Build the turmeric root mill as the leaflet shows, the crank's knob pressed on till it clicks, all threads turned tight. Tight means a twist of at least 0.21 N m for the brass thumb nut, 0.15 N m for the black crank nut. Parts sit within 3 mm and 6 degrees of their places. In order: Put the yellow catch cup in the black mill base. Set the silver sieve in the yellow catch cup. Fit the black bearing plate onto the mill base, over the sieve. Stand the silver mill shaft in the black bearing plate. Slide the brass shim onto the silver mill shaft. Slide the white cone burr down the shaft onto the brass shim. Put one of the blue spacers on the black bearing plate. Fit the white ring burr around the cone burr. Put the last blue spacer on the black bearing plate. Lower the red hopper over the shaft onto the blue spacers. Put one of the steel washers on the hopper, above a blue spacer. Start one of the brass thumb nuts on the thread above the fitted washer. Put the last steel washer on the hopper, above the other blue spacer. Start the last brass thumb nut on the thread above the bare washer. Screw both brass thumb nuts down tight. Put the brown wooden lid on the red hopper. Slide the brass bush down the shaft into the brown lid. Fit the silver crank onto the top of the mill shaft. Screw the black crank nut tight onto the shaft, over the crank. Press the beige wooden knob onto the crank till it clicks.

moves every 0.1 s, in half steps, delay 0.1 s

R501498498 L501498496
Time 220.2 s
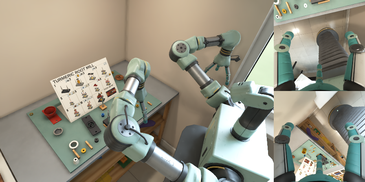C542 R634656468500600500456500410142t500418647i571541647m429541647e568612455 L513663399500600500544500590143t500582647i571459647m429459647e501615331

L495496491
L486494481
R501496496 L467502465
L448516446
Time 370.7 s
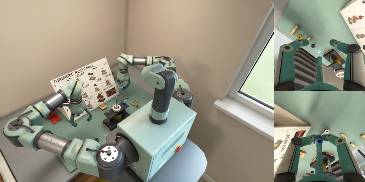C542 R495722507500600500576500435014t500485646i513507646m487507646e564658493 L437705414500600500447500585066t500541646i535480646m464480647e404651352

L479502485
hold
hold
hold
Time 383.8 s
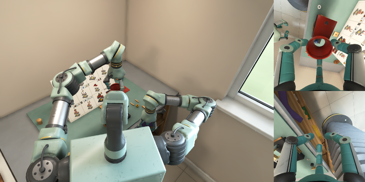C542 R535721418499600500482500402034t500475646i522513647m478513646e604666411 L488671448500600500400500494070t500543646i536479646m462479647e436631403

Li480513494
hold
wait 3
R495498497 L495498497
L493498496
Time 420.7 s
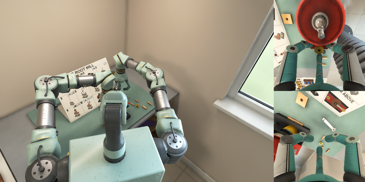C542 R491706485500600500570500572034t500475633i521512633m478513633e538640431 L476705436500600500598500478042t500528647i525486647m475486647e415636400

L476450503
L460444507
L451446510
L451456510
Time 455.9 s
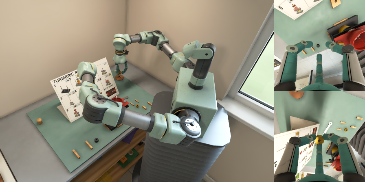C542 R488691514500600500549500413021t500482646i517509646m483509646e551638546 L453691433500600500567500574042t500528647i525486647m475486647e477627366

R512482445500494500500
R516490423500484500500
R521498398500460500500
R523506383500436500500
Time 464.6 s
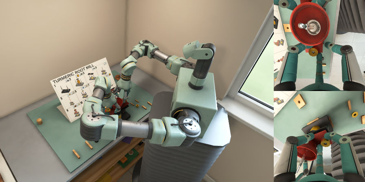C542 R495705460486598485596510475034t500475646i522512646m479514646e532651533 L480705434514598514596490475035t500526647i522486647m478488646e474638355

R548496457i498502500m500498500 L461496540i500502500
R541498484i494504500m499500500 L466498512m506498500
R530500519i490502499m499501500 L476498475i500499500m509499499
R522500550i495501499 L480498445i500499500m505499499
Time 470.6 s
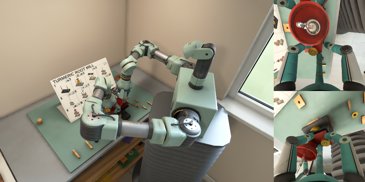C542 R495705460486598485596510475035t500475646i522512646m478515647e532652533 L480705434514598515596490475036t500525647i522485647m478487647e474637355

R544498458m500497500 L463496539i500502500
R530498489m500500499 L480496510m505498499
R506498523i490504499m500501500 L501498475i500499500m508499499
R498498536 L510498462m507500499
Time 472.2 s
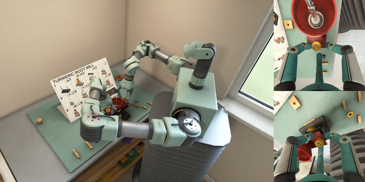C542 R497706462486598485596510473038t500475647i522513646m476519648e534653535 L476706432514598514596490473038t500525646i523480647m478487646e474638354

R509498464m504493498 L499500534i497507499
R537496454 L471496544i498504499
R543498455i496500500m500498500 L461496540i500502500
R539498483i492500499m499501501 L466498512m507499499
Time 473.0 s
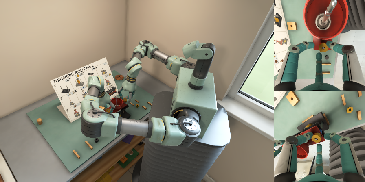C542 R502706460485598486596511472035t500471648i519512646m478512647e532652533 L472706435516598514595489472035t500530648i520489646m481488646e474638359

R467498509t500505498 L532498487t500494499i502499501
R445498488t500501499i502500500 L556498507t500498500
R443498483 L558498515t500501500
R470498475t500499501m502494499 L534498524i500505499
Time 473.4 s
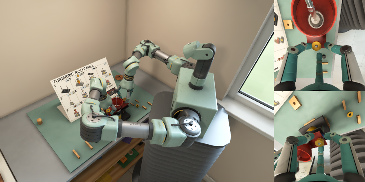C542 R497706462486598486596510473037t500476646i521513646m476519648e534652535 L476706432514598514596490473037t500524647i523480647m479488646e474638354

R509496464m504493498 L499498534i497507499
R537496452 L470496542i498504499
R543498455 L461498540i500502500
R539498483i492500499m499500500 L466498512m507499499
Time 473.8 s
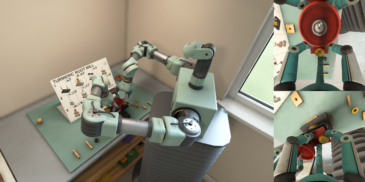C542 R498706457486598486596510472038t500475647i531510647m479511646e530652531 L476706438515598514596489473038t500525647i522488646m472488648e474638359

R528498519i489500498m499501500 L475498476m508500498
R524496547i494500499 L482498445m502500499
R519498553t500501499i499501500m500501500 L485498438t500497499
R497498534 L505498457t500493498
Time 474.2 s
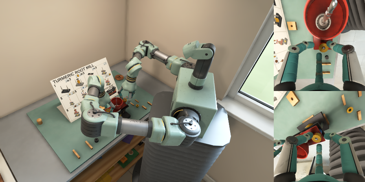C542 R502706460485598486596511472035t500471648i520512646m478512646e532652533 L472706435515598514595489472038t500531648i522488646m480487646e474638359

R467498509t500505498 L533498485t500493498
R445498490t500501500 L556498507t500498499e499508502
R441498483 L558498515t500501500e497512513
R470498475m502494499 L534500524i499505500m499500501e497510528
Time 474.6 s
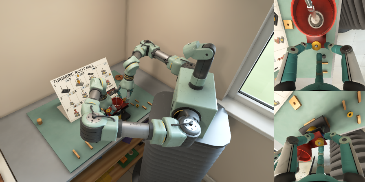C542 R497706462486598485596510473037t500475646i521512646m476520648e534652535 L476706432514598515596490473037t500524646i523480647m479487646e474638354

R509498464m503492499 L499498534i497507499
R537496452m501496500 L470496542i498504499
R543498455 L462498542i500502499
R539498483i493501499m500501500 L466498512m507499499
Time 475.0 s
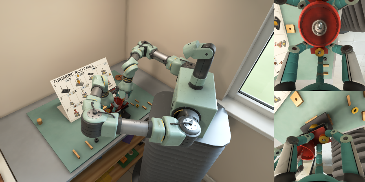C542 R498706457486598486596510472038t500475647i531509648m479511647e530652531 L476706438515598514596489473038t500525646i522488647m472488648e474639359

R530498517i489500498 L475498476i500499500m508500498
R524498547i493501499 L480498445m505500498
R519498553i498501500 L485498438m501500499
R497498534 L505498457t500493498m499500500
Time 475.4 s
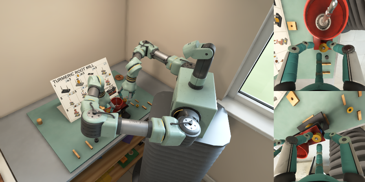C542 R502706460485598486596511472035t500471648i520512646m479512647e532652533 L472706435515598514595489472038t500531648i521487646m480487646e474639359

R467498509t500504499i501500500 L533496485t500492499
R445498490t500501500 L556498507t500498500
R441498483 L558498515i501502500
R468498474m499490500 L534500526i501505500
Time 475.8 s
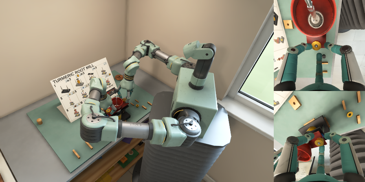C542 R498706462486598485596509473037t500475647i521512646m479523647e534652535 L476706432514598514596490473037t500524646i521478647m479487646e474639354

R506498463i501500500m502490499 L501500535t500501500i499510499
R537496454m500494499 L471496544i499505499
R545498454 L461498540i500503500
R543500482i493508501m499500500 L464498512i500501500m506497500
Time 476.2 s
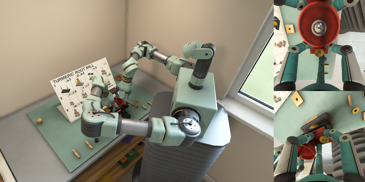C542 R497706457485598486595511472037t500475647i531503646m478511646e529652531 L476706438516598513596488473039t500525647i522487646m469494647e474639359

R535500515i488512500m500502500 L473498477m510495499
R527498544i487509499 L482496445m504499500
R518496551i497501499 L486496435m501499500
R497498532m500501500 L503498451t500493498
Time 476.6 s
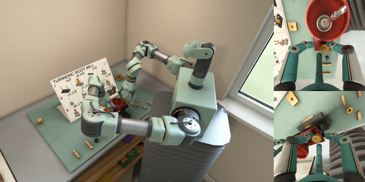C542 R503706461485598486596511472036t500472648i521514646m478512646e532652533 L472706436515598514595489472038t500531648i522488647m479487647e474639359

R466498505t500502499 L532498481t500492498
R445500490 L555498505t500497499
R442498487 L558498515t500501500
R479498485m502494499 L528500519i501506500
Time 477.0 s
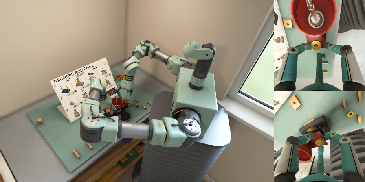C542 R497706462486598486596510473038t500475647i521513646m476520648e534652535 L476706432514598515596490473036t500524646i518477646m478487647e474639354

R527496484501498502500m503493499 L493500521499500498500i503512501
R541498484504488501500i499498500 L475500513496488501500i499509499
R526500491508474500500m500498500 L483500507492474502500i500505499
R507502494510464499500m500501500e489478489 L496502501492464500500i501501500
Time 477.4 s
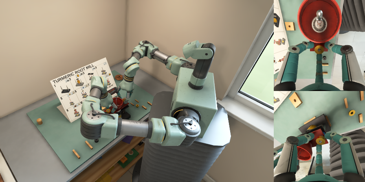C542 R499706460486598486597510476033t500475646i522513647m479511646e532652533 L475706435514598513597489476034t500525646i521487647m478487647e474639357

R499500498507462502500 L499500498493462498500
R499498498505466503500 L501500498495464495500i500499500
R502498499503470503500 L501498498495470497500
R504496499503480503500 L504498499498480499500
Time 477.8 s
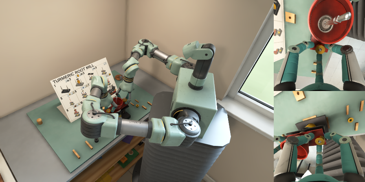C542 R499707459488599488599512498033t500475646i522512647m479512646e531649532 L475707435513598512599487499035t500525646i522488647m478487647e474639359

R504498499
hold
hold
R503498497500496500500 L507496494500496500500
R505498496500494500500 L511496489500494500500
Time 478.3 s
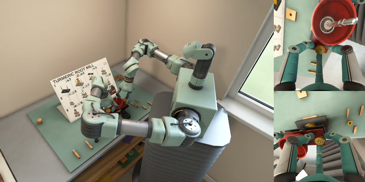C542 R499707459488598488599513505033t500475646i522512647m479512646e531648532 L475707435512599512599487505034t500525646i521488646m478487647e474639359

R505498496502494499500 L513494488
hold
hold
hold
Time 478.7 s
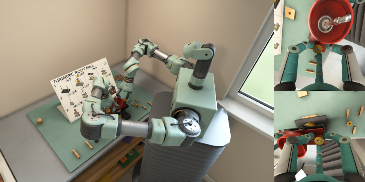C542 R500707459488599488599513508033t500475646i522512647m479512646e530648532 L476706434512599512599487508035t500525646i522487647m478487647e474639357

Rt500504500i496498500m504498500 L502498499t500497500i499500500m504502500
Rt500505500i495498500 Lt500496500m504503500
Rt500505500i495498500m504498500 Lt500496500m505503500
Rt500505500i495497500m504498500 Lt500496501m505503500
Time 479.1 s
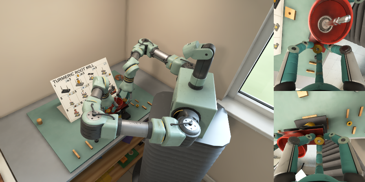C542 R500707459488599488599513508026t500479647i519511647m481510647e530648532 L476706434512599512599487508031t500522646i522487647m481489647e474639357

Rt500499500i499500500m504498500 Lt500496501m505503500
Rt500501499i497499498m501499499 Lt500495500m500501500
Rt500512494i484491491m514492492 Lt500494500m500500499
Rt500522489i473485483m524486484 Lt500494500
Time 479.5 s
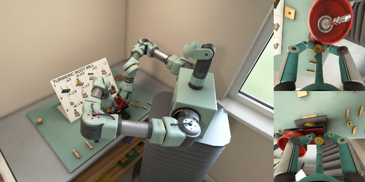C542 R500707459488599488599513508024t500480647i518510647m483510647e530648532 L476706434512599512599487508026t500517647i523487647m483490648e474639357

Rt500521489i473485483m525486484 Lt500494497i492505497m510506496
R503496497 Lt500484490i478513488m524515486
Lt500475483i467519477m535521473
Rt500521488i473485482m526485482 Lt500473481i464519474m537522469
R503496497498502501500t500524487i470484479m529483479 L502496501502502499500t500474483i464518475m536522470
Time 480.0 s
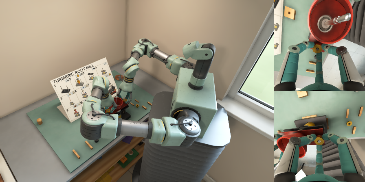C542 R500707459488599489599513508020t500482646i517509646m484509646e530648532 L476707434512599512599487508022t500514646i522489646m484490647e474639357

R503496497498512499500t500526484i467482475m531482475 L502496501504512501500
R503496497495526497500t500528483i465482473m533481474 L502496501505524503500i463517475
R503496497495536497500 L502496501507534504500
R503496497495540495500m531480474 L502496501507540504500
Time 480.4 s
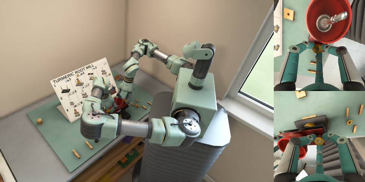C542 R500707459489599488599512502020t500482646i517508646m485510646e530648532 L476707434512599511599488501021t500513646i521488646m484491647e474638357

R504496499495542495500 L504496499507540504500m538518470
R504496499495542495500t500527484i463486474m529478475 L504496499507540504500i468521476
R504496499495542495500 L503496497507538504500
R504496499495540495500i462488474m528476475 L501496498507538504500t500476484i470525476m539513470
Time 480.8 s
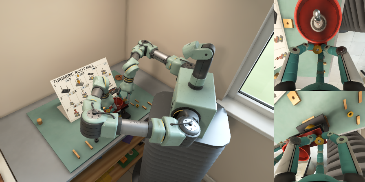C542 R500707459489599488597509477020t500483646i519505646m487512645e530651532 L476707434512599511597491476020t500512645i517484646m483495647e474637358

R504496499495542495500 L502496499507540504500t500478487i473525479m537510474
R504496499495540495500i461489473m528475474 L502494499505538505500t500478486i473527478m539509473
R504496499495528497500 L504494499505526503500t499476485i473529476m540508471
R504496499498514499500 Li474530476m541507471
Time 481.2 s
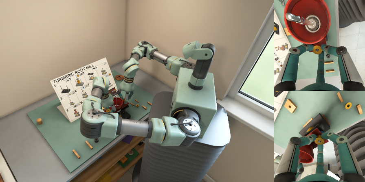C542 R500707459488599488589505454020t500483646i518505646m487512645e530653532 L476707434512599512588495454019t500512645i515482645m483498646e474637357

Ri461491474m528474474 Lt499476484i474531475m541506471
L504494501502502499500
Ri461491473m528473473 Lt499476485i475533475m541505471
Lt499476485i475534474m542504471
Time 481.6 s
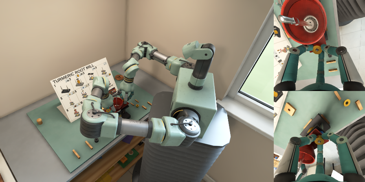C542 R500707459488599488586504449020t500483646i518506646m486511646e530653532 L476707434512599512586496449019t500512645i515482645m484498646e474637357

Lt499477485m542503471
L504498499500500500500t499476485i476534475
Lt499476485i476535475m542502471
Rt501526484i462490474 Lt498476485i476535474m542502471
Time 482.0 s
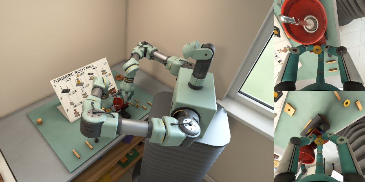C542 R500707459489599489586504449020t500483646i517507646m485510646e530653532 L476707434512599511586496449019t500512645i516483646m484497646e474637358

Lt498477485m540504472
L507496502t499477485i470529473
Lt499478486i465521474m536510473
Lt499480487i462516474m530516476
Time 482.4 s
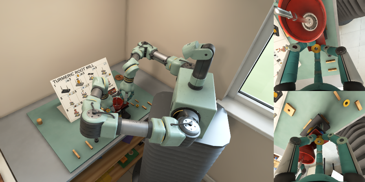C542 R500707460489599489586504449020t500483645i516508646m484509646e530653532 L475707433511599511586495450019t500510644i527496646m493486644e474637357

Rt501525485i464488475m531476473 Lt499481488i463515476m525518479
Rt500513494i482493491m516487490 Lt500491495i480508491m513510492
Rt500499500i500499500m501500500 Lt500501500i500501500m501500500
Rt500498500i501501500m499501500 Lt500502500i501500500m499499500
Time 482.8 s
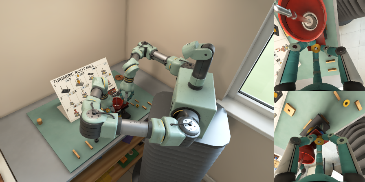C542 R500707460489599489586504449020t500483645i516509646m484509646e530653532 L475707433512599511587495450020t500510644i527497646m495484644e474637357

Rt500498500i502502500m498501500 Lt500503500i503500499m499499499
Rt500498499i501502499m497501499 Lt500503500i504500499m499499499
Lt500508501i505497499m493500500
Rm498501500 Lt500511502i504494500m490502501
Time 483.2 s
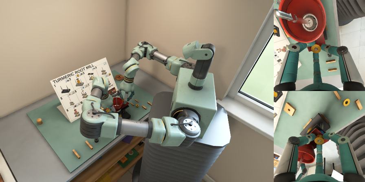C542 R500707459488599488586504449027t500479646i520510646m482511647e530653532 L476707433512599511586496449025t500514644i526494647m491482645e474637357

Ri500501500 Li504493500m489503501
Lt500504501i502493500m493504501
Rt500499501m499501500 Li501494501m497503501
Rt500498501i501501500 Li500495501m499502501
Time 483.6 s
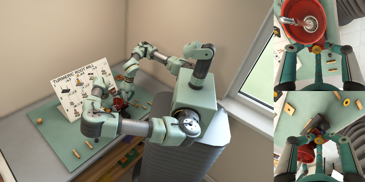C542 R500707459488599488586504449029t500478645i520511646m480511646e530653532 L476707434512599511586496449038t500524646i528486646m480485646e474637358

Rt500498501i501501501 Li499499500
Rt500498501i501501501 Li497503500m500501500
Li495505500
Li494505500
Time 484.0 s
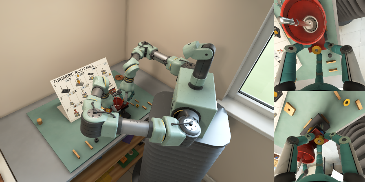C542 R500707459488599488586504449032t500476646i521512647m479512646e530653532 L476707434512599511586496449038t500524646i527483647m479487647e474637358

hold
R501496498501492502500 L502496499502494499500
R501496498503480503500 L502496499499482496500
R503498497505462505500 L504496499496464495500
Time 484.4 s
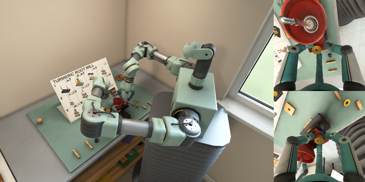C542 R500707459488599488587504451032t500476647i521512647m479512646e530653532 L476707434512599512587496450034t500524646i522487647m479487647e474637358

R504498499508446506500 L504496499494446493500
R504498499508436508500 L502496499494436493500i498501500
R502496499508434508500 L501498498492432492500
R501498498506442507500 L501498498492440492500i497500499
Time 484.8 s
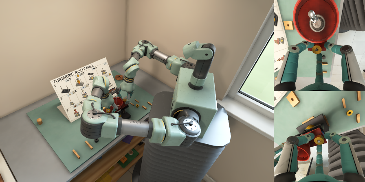C542 R500707459488599488598510481032t500476647i521512647m479512646e530651532 L476706434512598513598491480034t500524646i523488647m479487647e474638357

R501498498505454505500 L501498498494454493500i497500499
R501498498503470503500 L501498498497470497500i496500499
Li496500499
hold
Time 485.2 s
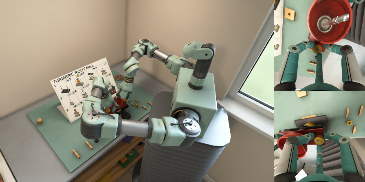C542 R500707459488599488599513508032t500476647i521512647m479512646e530648532 L476706434512598512599487507034t500524646i523488647m479487647e474638357

hold
Li495500499
hold
Li495500498
hold
Li495499498
hold
R501496498500504500500 L498498501500504500500i494499499
R501496498501506502500 L495498504500506500500
L495498504500506500500
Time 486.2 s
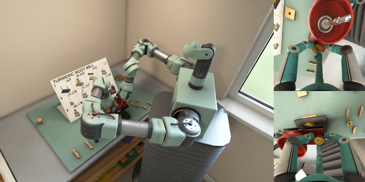C542 R500707459488599488599513508032t500476647i521512647m479512646e530648532 L476706434512598512599487508034t500524646i522488646m479487647e474639357

Li496500499
R504498499500502500500
Li499501499
hold
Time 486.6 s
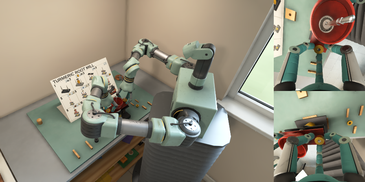C542 R500707459487598488599513505032t500476647i521512647m479512646e530648532 L475707435513598512599487505032t500524646i518487646m479487647e474639358

R501498498t500504500i496498500m503498500 Lt500497500i501501500m504502500
Rt500505500i495497500m504498500 Lt500496501i502501501m504503500
Rt500505500i495497500m504498500 Lm504503500
Rt500505500i495497500m504498500 Lt500495500m504503500
